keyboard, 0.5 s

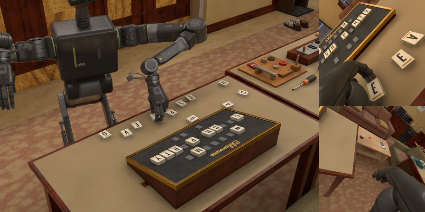R -570 779 1231, 0 100 0, 22 1 -97, 96, tips 15 -12 123, 21 106 124, 4 106 125, -13 107 122, -28 104 102. L -17 977 1396, 0 100 0, -40 0 92, 49, tips 15 -15 124, 24 -80 126, 7 -77 125, -10 -40 66, -22 -39 60. Base. Camera 996, 0 55 83, 100 0 0

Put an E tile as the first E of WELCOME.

L> a1 f1 x20 thumb 0 -3 -1 index 0 5 -1 middle 0 3 -1
